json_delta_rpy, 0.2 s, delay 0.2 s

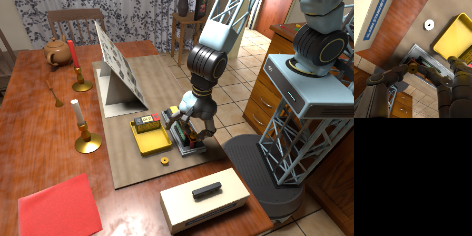R 547 241 105, 0 0 -100, 78 -62 0, 21, tips 0 -23 175, 30 94 176, 0 21 177, -30 95 176. Camera 680 741 648, -10 -72 -68, -100 7 7

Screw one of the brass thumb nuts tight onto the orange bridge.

{"arm": {"position": {"x": 0.7, "y": 0.6, "z": 1.2}, "rotation": {"roll": 0.1, "pitch": -0.1, "yaw": 21.6}, "grip": 0.15, "thumb": {"thumb_x": 0.0, "thumb_y": -1.1, "thumb_z": 0.5}}}
